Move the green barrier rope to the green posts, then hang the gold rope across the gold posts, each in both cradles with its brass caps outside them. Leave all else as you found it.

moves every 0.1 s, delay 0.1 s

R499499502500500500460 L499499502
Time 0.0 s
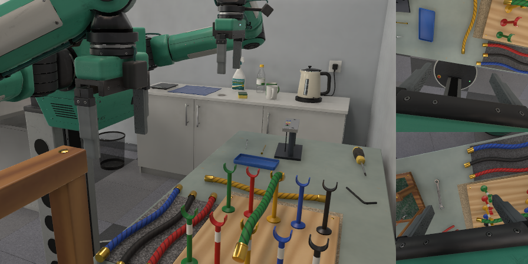C518 R471543374500600501540500591110e387527370 L521530485500600501460500408110e543506570

R501500502500502500460
R505501504500504500460
R511503506500508500466 L500499501
R517505509500512500500
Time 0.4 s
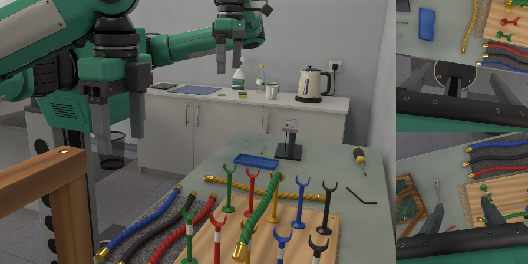C518 R473544374500600501545499589070e388527370 L521530485500600501460501408110e543506570

R524508512500517500500e522500498
R530511515499521500500e525496499 Le500500500
R534512517499525499500
R537513518500527499500
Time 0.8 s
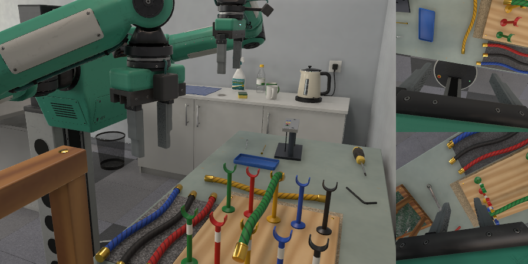C518 R484548379499600500568500573045e397526370 L521530485500600501460501408110e543505570

R538515518500527500500e534496502 Le500501498
R538515518500528499500e535493504
R538513518500528499500
R538513518500528499500 L499499502
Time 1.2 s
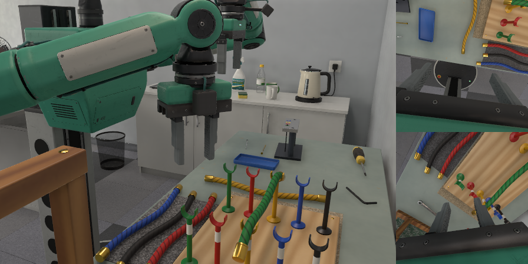C518 R501555387499600501592500538045e411525371 L521530485500600501460501408110e543506569

R538514518500528499500
R538514519500528499500
R537514518499527500500
R535513517499525500500
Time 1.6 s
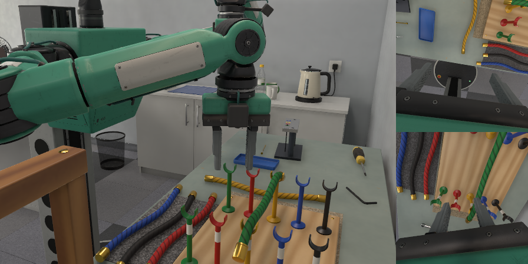C518 R518562395500600501600500496045e428527375 L521530485500600501460501408110e543506569

R530511515500522499500
R524508512500518499500
R517506509500513499500
R511504507499509499500
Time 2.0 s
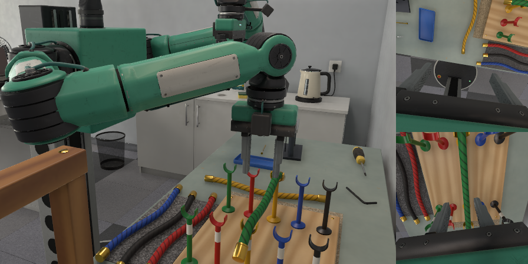C518 R531567400499600500594501466045e441529380 L521530485500600501460501408110e543506569

R505501504499505499500
hold
hold
hold
hold
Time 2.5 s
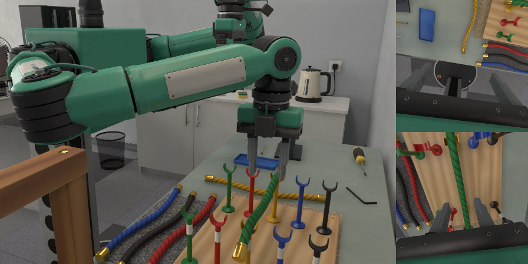C518 R533568402500600500592500460045e444529382 L521530485500600501460501408110e543506569

hold
R499498502
hold
R499498502
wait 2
R499503501500500500495
R499509501
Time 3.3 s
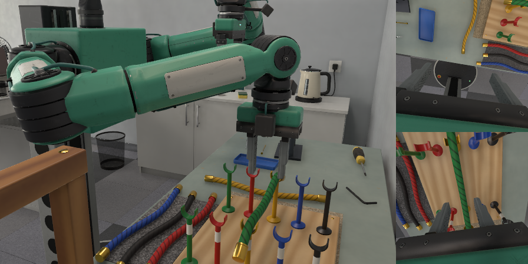C518 R533568402500600500592500460044e444529382 L521530485500600501460501408110e543506569

R499517501
R500524501
R500528501
R499526500
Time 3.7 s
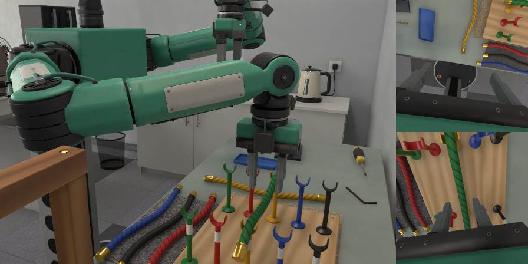C518 R533577402500600500592500460040e443532381 L521530485500600501460501408110e543506569

R499519501
R499511501
R499505501
hold
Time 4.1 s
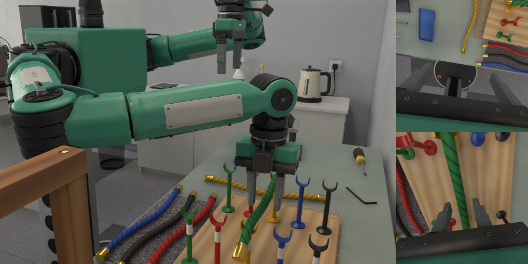C518 R533585402500600500592500460040e442536381 L521530485500600501460501408110e543506569

hold
R499498502500500500460
hold
R500499501
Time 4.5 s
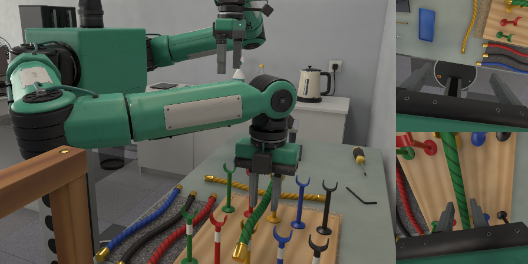C518 R533585402500600500592500460019e442537381 L521530485500600501460501408110e543506569

hold
hold
hold
R499495502502500499500
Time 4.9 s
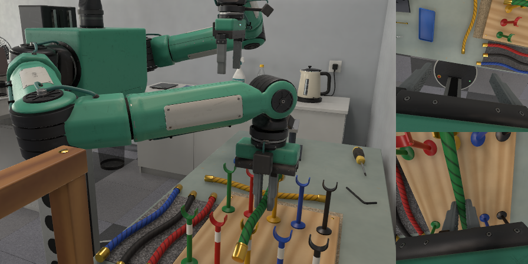C518 R533585402500600500592500460014e442537381 L521530485500600501460501408110e543506569

R499491502505500498500
R500485502509500496500
R500479502513500494500
R499471500517500492500
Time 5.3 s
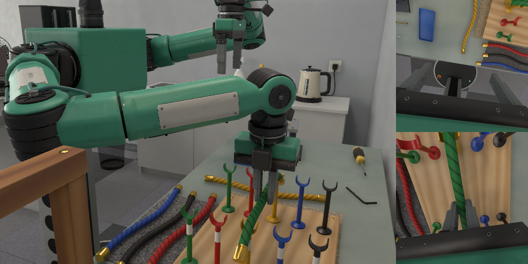C518 R533582402503600507592500460014e440537380 L521530485500600501460501408110e543506569

R497466498520500491500
R495464494521500491500
R493464489519500492500
R490467483515500493500
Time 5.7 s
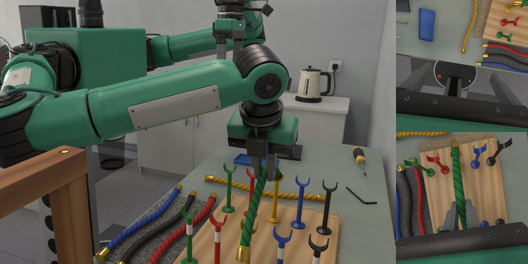C518 R532566400517591538592500460014e433537377 L521530485500600501460501408110e543506569

R486470480511500494500
R481476483507500497500
R476482488504500499500
R471487496e475496494
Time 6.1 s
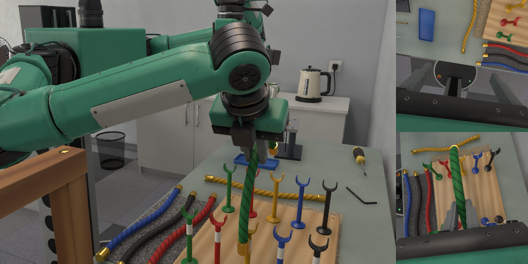C518 R525555391523583552591500459014e425536374 L521530485500600501460501408110e543506569

R467492503e470497494
R465496510500499500500e468500495
R466499515e468502496
R471500515e473499497
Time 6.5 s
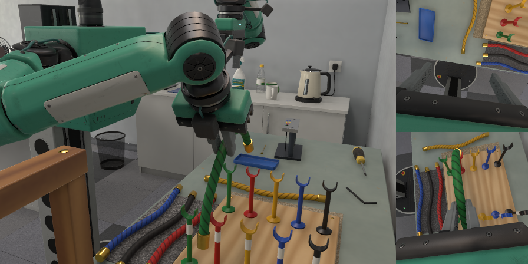C518 R513552392523582552591499460014e411535371 L521530485500600501460501408110e543505570

R477500513e479498498
R484499510e487499499
R490499507e493501500
R495498504e498500500
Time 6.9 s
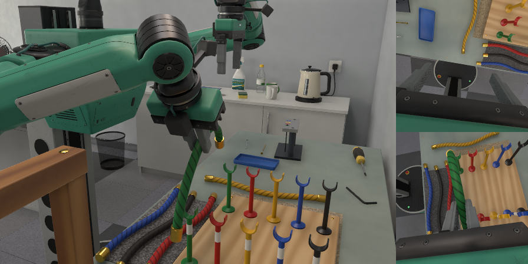C518 R502553397523582552592500460014e401535370 L521530485500600501460501408110e543506569

Re500500500
hold
hold
hold
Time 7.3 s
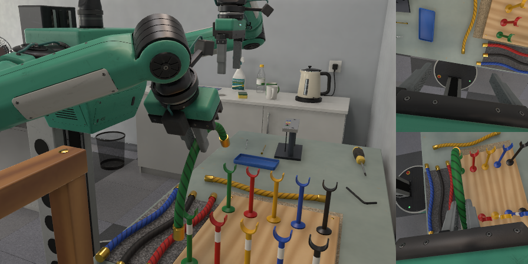C518 R501553397523582552592500460014e399534370 L521530485500600501460501408110e543506569

hold
hold
hold
hold
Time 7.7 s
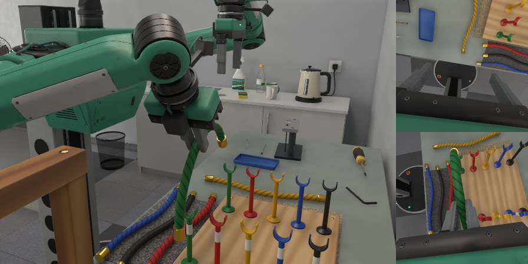C518 R501553397523582552592500460014e399534370 L521530485500600501460501408110e543506569

hold
hold
hold
R500501504
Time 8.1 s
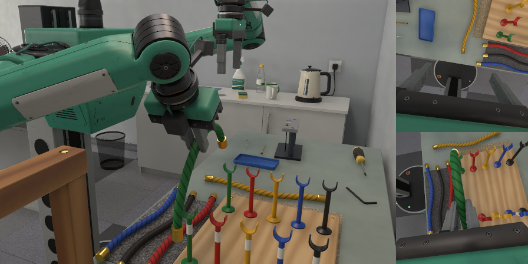C518 R501553397523582552592500460014e399534370 L521530485500600501460501408110e543506569

R502503508
R505506514
R507510518
R509514522
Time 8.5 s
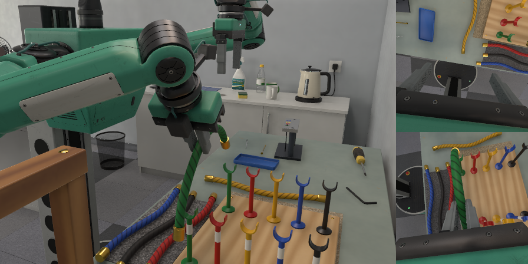C518 R503555401523582552592500460014e400535370 L521530485500600501460501408110e543506569

R510517523499500500500
R509519522496501501500
R508522520493500502500
R505524515489500504500
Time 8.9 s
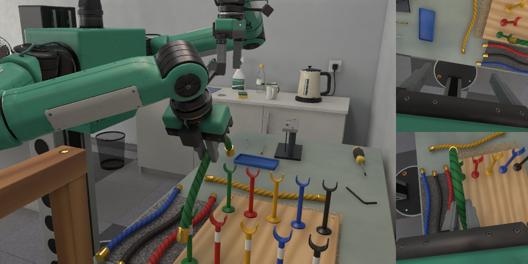C518 R507564411522585549592500460014e405538371 L521530485500600501460501408110e543506569

R503526510485500507500
R501527505481500509500
R501527501478501510500
R500523499479501509500
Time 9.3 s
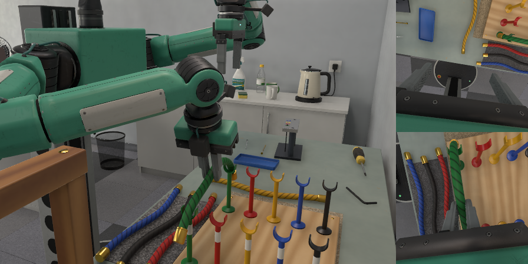C518 R508576414511596527592500460014e413539372 L521530485500600501460501408110e543506569

R499519499481500508500
R498513499486500506500
R498507500492500503500
R499503501496500501500
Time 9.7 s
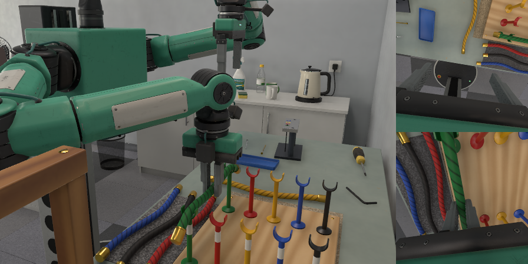C518 R508584413501600502591500460014e423539374 L521530485500600501460501408110e543506569

hold
hold
hold
R499499501500500501526
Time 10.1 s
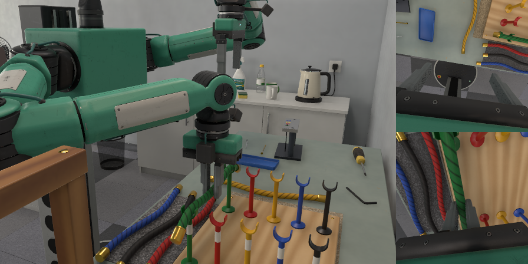C518 R508585413501600500591499460014e424539374 L521530485500600501460501408110e543506569

hold
R500499501500500500500
hold
R499498502
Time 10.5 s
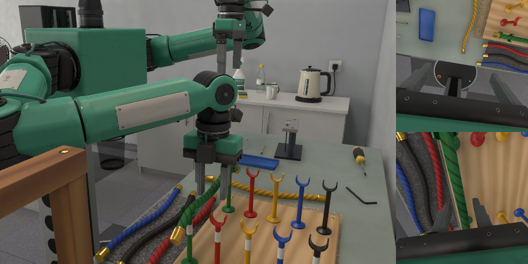C518 R508585413500600500591500460040e424539374 L521530485500600501460501408110e543506569

R499494502500501500500
R499489502500503500500
R501483504500507500500
R504477508500511500500
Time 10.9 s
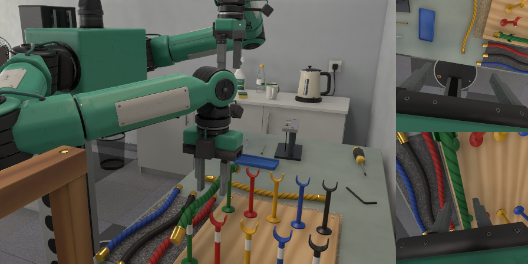C518 R508583413500600500591500458040e424538374 L521530485500600501460501408110e543506569

R509474514500516500500
R513475521500520500500
R518480528500523500500
R522486534500526500500
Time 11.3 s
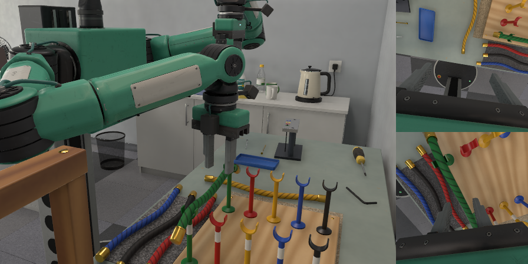C518 R513572420500600500575500434040e431535376 L521530485500600501460501408110e543506569

R525492539500527500500
R528497542500528499500e541492521
R528499543500528499500e539484522
R528499542500528500500e539489525
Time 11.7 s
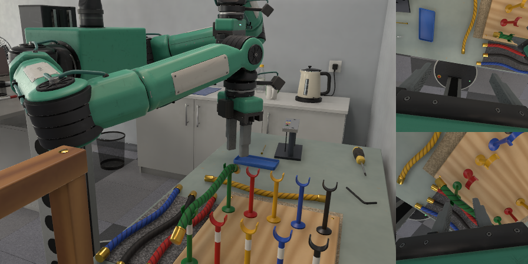C518 R524569437500600500542500409040e448532384 L521530485500600501460501408110e543506569

R527502541500528500500e539497528
R526505539500528499500
R523511535500528499500
R520518532500527499500
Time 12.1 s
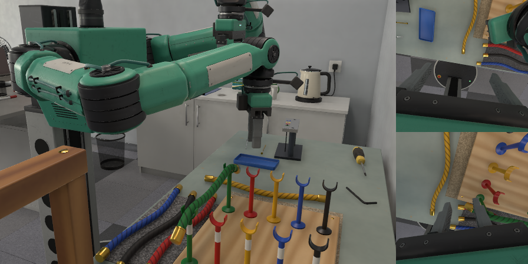C518 R536571455500600500500500400040e464529396 L521530486500600501460501408110e543506569

R516527525500524499500
R512533518500522499500
R508535512501518499500
R504532507501513500500
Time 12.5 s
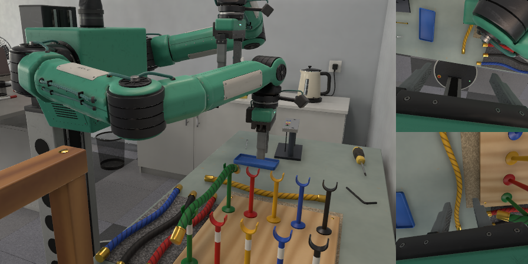C518 R543584465500600500465499407040e472535405 L521530486500600501460500408110e543506569

R501524504500509500500
R500517502500505499500
R499508501500502499500
R499502500
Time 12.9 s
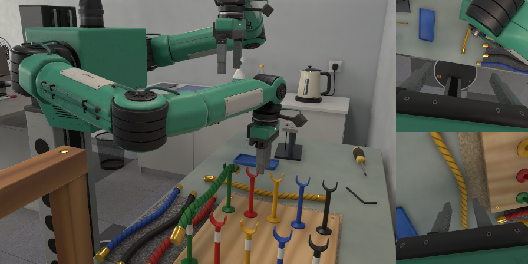C518 R544594466500600500454500411040e473541407 L521530486500600501460500408110e543506569

R499499500
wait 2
R499503500
R499509500
R499517500500501500500
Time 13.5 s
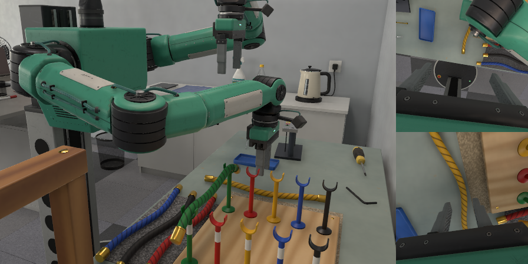C518 R544594466500600500454500411040e473542406 L521530486500600501460500408110e543506569

R499524500
R498526500
R498525500500501500500
R499517500
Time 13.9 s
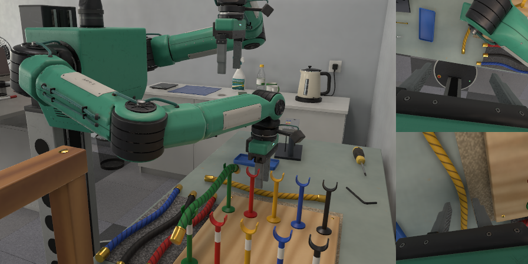C518 R544603466500600500453500412040e472547407 L521530486500600501460500408110e543506569

R499509500
R499503500
hold
hold
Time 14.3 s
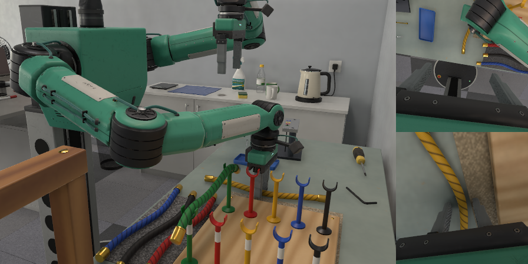C518 R543610466500600500452500412040e471550407 L521530486500600501460500408110e543506569

R499499500500500500460
hold
hold
hold
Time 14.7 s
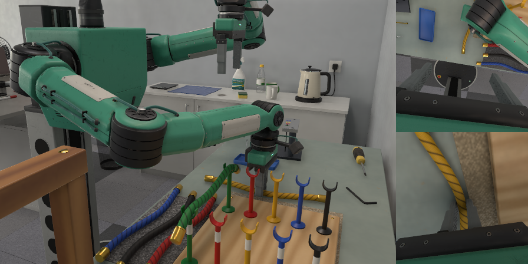C518 R543610466500600500452500412014e471550407 L521530486500600501460500408110e543506569

hold
hold
R499497501 L497499503e500497503
R499494501 L494499507e500493508
